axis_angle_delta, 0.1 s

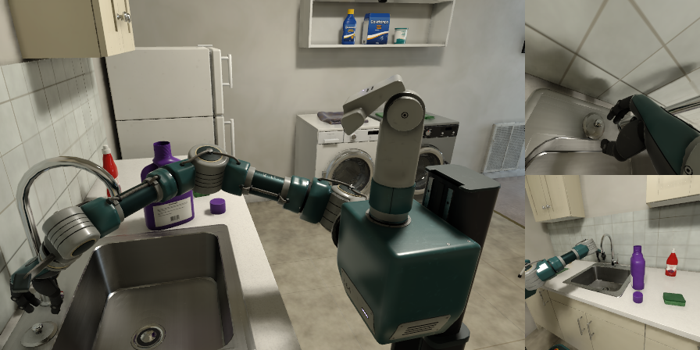R 728 -131 251, 1 -11 -99, 92 -38 5, 37, tips 15 21 124, 24 72 125, 6 73 125, -10 40 66, -21 39 60. Camera 401 492 759, -19 -91 -38, -98 21 0

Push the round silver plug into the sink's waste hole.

position: 2.2 -0.1 -0.9; rotation: -0.06 -1.00 0.07 0.5; gripper: 3.8; thumb: 0.0 0.0 0.1; index: 0.0 0.2 0.0; middle: 0.0 0.1 0.0; ring: 0.0 0.0 0.0; little: 0.0 0.0 0.0
